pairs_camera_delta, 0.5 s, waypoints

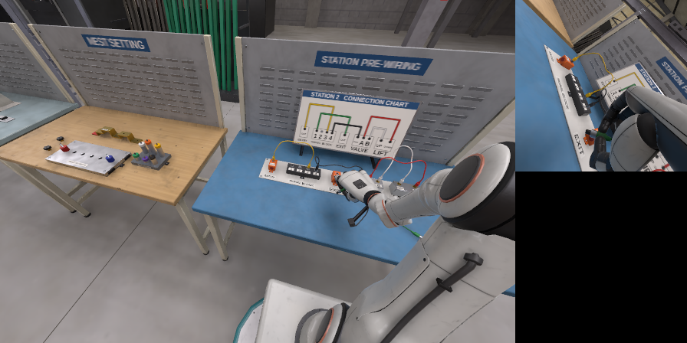R 397 84 850, 20 25 95, -40 -86 31, 0, tips 25 51 154, 27 79 156, 9 64 89, -14 61 79, -31 59 72. Base. Camera 780, 0 -69 -72

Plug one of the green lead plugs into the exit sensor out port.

position x=+17 y=-79 z=+54 rotation rx=+6.7 ry=+20.2 rz=-27.4 grip=+1 thumb thumb_x=+3 thumb_y=+21 thumb_z=-10 index index_x=+4 index_y=-20 index_z=-12 middle middle_x=+0 middle_y=-1 middle_z=+0 ring ring_x=-1 ring_y=+0 ring_z=+0 little little_x=+1 little_y=+0 little_z=+0 | base forward=+0 left=+0 turn_left=+0.0
